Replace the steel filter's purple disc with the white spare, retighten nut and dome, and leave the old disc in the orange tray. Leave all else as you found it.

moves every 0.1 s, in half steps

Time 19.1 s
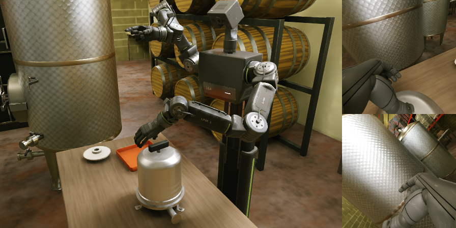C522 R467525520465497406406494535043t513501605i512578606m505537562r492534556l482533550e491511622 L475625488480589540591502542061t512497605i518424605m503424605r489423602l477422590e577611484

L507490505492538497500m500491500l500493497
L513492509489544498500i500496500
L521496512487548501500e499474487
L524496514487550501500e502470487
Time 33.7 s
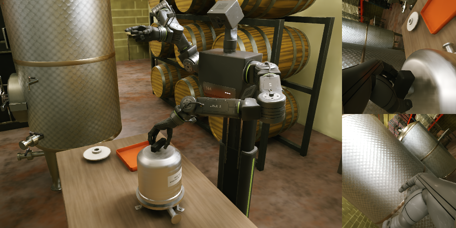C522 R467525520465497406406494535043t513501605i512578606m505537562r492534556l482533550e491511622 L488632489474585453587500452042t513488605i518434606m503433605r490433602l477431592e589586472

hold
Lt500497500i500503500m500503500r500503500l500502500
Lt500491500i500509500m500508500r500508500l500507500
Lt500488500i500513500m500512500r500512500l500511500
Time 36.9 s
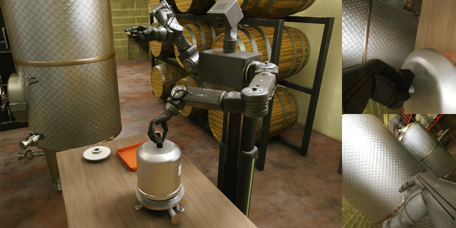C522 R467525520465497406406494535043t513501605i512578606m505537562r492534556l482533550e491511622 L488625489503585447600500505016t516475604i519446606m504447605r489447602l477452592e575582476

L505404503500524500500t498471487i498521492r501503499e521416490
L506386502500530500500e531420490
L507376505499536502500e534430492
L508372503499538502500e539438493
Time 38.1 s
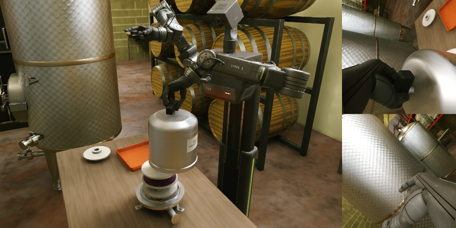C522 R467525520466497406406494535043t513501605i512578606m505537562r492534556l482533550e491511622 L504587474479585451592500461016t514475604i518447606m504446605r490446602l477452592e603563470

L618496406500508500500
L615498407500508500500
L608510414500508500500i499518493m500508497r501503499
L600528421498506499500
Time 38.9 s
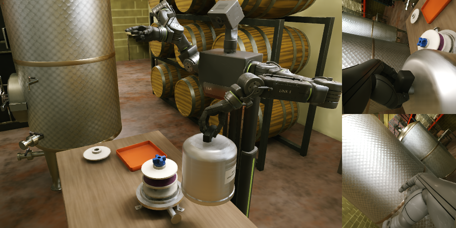C522 R467525519466497406406494535043t513501605i512578606m505537562r492534556l482533550e491511622 L534603449475585453589500454016t513475604i518447606m503446606r491446602l477452592e635574474

L552628463500506500500
L550630466500506500500
L549628468
L544624472498504499500
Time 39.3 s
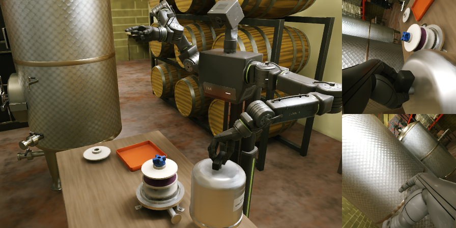C522 R467525519466497406406494535043t513501605i512578606m505537562r492534556l482533550e491511622 L541625442474585454587501451016t513476604i518447606m503447606r491446602l477452592e640579477

L532616481
L520606492
L510586500t499475490i499517494r500502500
L505568503
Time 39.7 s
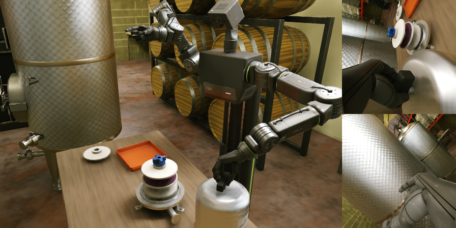C522 R467525519465497406406494535043t513501605i512578606m505537562r492534556l482533550e490511622 L545642440473585454587500450016t513475604i518447606m503446606r490446602l477452592e640584477

L501544506
L501530506t499481493i500513495m500506497
L501514506500500500500t499493498i500504499m500502499r500501500
Lt500501500i500499500m500499500r500499500l500499500
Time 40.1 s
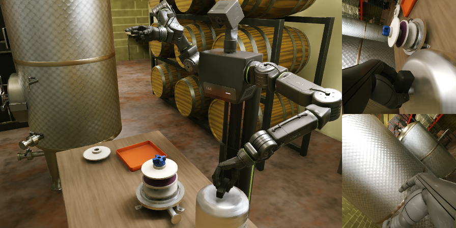C522 R467525520465497406406494535043t513501605i512578606m505537562r492534556l482533550e491511622 L545647440473585454587500450017t513476604i518446606m503446606r490446602l477452592e639586477

Lt500501500i499498500m500498500r500498500l500498500
Lt500501500i500498500m500498500r500497500l500497500
Lt500502500i500498500m500497500r500497500l500497500
Lt500505500i500494500m500495500r500494500l500493500
Lt500510500i500490499m500490500r500490500l500485500
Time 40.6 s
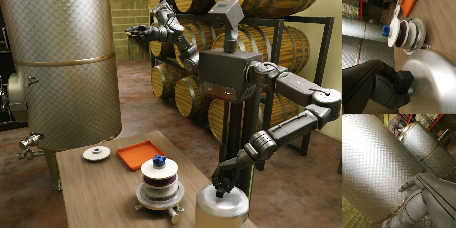C522 R467525520465497406406494535043t513501605i512578606m505537562r492534556l482533550e491511622 L545648440473585454587500450024t513479605i518443606m503442606r490442603l477447592e639586477

Li500490499m500491500r500490500l500485500
Lr499494500
Li500497500l500495499
hold
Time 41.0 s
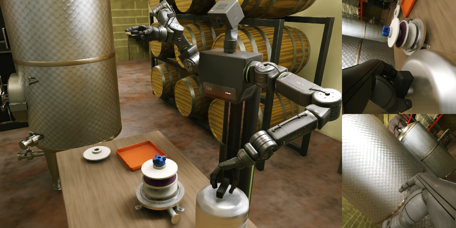C522 R467525520465497406406494535043t513501605i512578606m505537562r492534556l482533550e491511622 L545648440473585454587500450042t513488605i518433605m503434606r490433603l477432592e639586477

L501494503
L501480503i500501500
L501460503
L501438503e509476501
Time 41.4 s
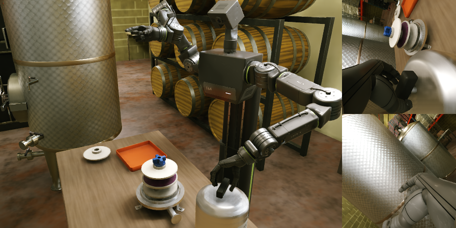C522 R467525520465497406406494535043t513501605i512578606m505537562r492534556l482533550e491511622 L545644440473585454587500450042t513488605i518433606m503433606r489433603l477432592e640585477

L501424503
L499422504
L499432504
L499454504
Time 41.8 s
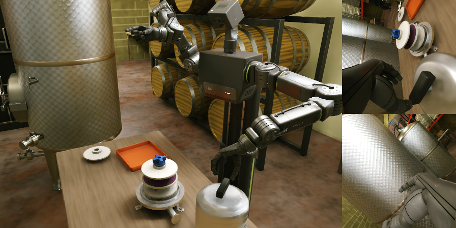C522 R467525520465497406406494535043t513501605i512578606m505537562r492534556l482533550e490511622 L545633440473585454587500450042t513488605i518434606m503433606r489433603l477432592e641581477

hold
hold
hold
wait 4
L498498503
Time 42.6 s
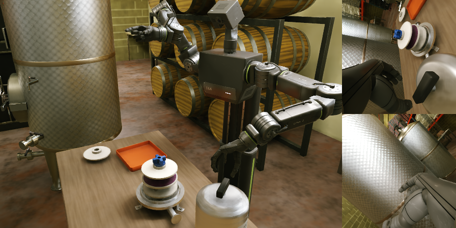C522 R467525520465497406406494535043t513501605i512578606m505537562r492534556l482533550e491511622 L545631440473585454587500450042t513488605i518434606m503433606r489433603l477432592e642581478

hold
hold
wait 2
Li500499500m500501499
Lt500505501i499493501m500509496r500505498l500501500
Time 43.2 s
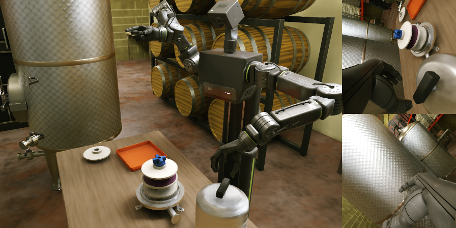C522 R467525520465497406406494535043t513501605i512578606m505537562r492534556l482533550e491511622 L545631440473585454587500450042t513488605i518433606m503434605r489433603l477432592e642581477

Lt499513501i497485501m501522483r500518490l502513498
Lt500519499i496481498m502527468r502532471l505531486
Lt500517498i496485497m502520463r502527458l505535467
Lm501509474r502514464l502521464
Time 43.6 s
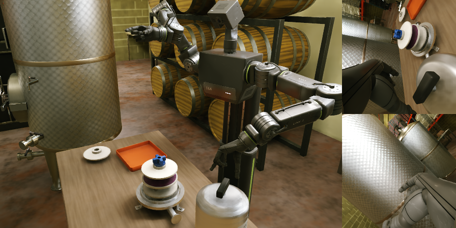C522 R467525520465497406406494535043t513501605i512578606m505537562r492534556l482533550e491511622 L545631440473585454587500450056t513507604i513415605m505463570r491466568l482466570e642581477

Ll501507475
Lm500500496l500499489
Lt500501500m500500498r500500498l501500497
hold
L493498510503498499500t500495501i500506501l501500498
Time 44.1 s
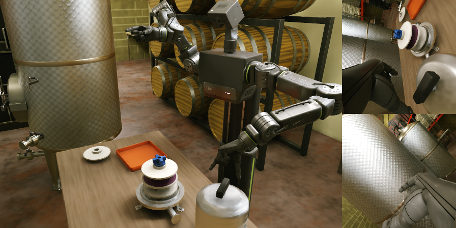C522 R467525520465497406406494535043t513501605i512578606m505537562r492534556l482533550e491511622 L545631440473585454587500450060t512511603i513413605m505463562r492466556l482468552e642581477

L482498519506494499500t500489501i500512501
L459502535511484498500t500487501i500512500
L433504556517474497500t500490500i500507499
L410506574524466497500t500499500i500498500l500500499
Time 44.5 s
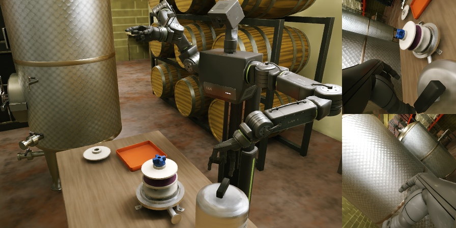C522 R467525520465497406406494535043t513501605i512578606m505537562r492534556l482533550e490511622 L540632444478588457590502456040t513498605i513427605m505463562r492466555l482468551e638581476

L398508585527462496500t501484499i501514499m500500498r500500498l500500498
L392508591528460498500t500498500i500500499m500500501r500501500l500500499e404504471
L392508591530458499500t501486499i501513499m500500499r500500499l500500499e396510475
L392508591530456499500t499504500i499494500m500500501r500500501l500500501e385514480
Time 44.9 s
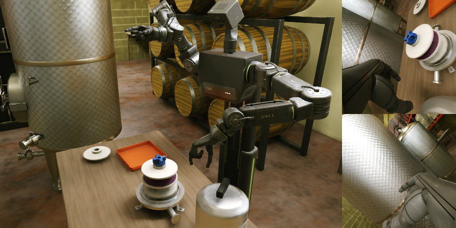C522 R467525520465497406406494535043t513501605i512578606m505537562r492534556l482533550e491511622 L523634458488594467597505477030t513491605i513431605m505463562r492467555l482468549e624582471

L392508591531456497500t500504500i500496500
L391508592531456497500
L392510591531456497500
L393510592530458499500i500499500
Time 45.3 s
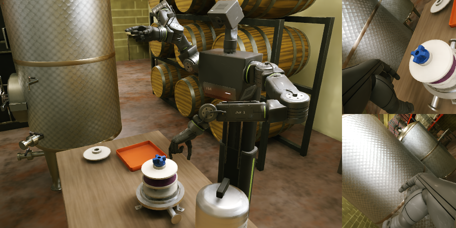C522 R467525520465497406406494535043t513501605i512578606m505537562r492534556l482533550e491511622 L506636472496598482600504502036t513494605i513428605m505463562r492466555l482468550e605586470

L397510587530458499500e374524521
L410508579526464498500e389516524
L428506562520472499500
L453502543513480499500
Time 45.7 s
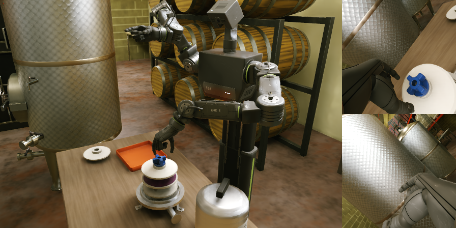C522 R467525520465497406406494535043t513501605i512578606m505537562r492534556l482533550e491511622 L491637485500600497597501523036t513494605i513427605m505463562r492466555l482468550e587589473

hold
hold
L501500503
hold
